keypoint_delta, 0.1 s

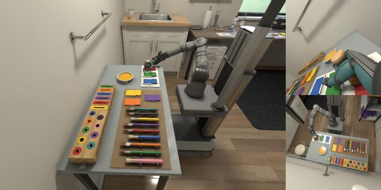R 40 526 920, -15 7 -99, -98 14 16, 6, tips 13 5 105, 15 27 67, 4 21 60. Base. Camera 577, 1 66 75, 100 -1 0

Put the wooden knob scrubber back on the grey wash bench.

R501502526495498500504497499t500500500i500500499m500501499 B500500500
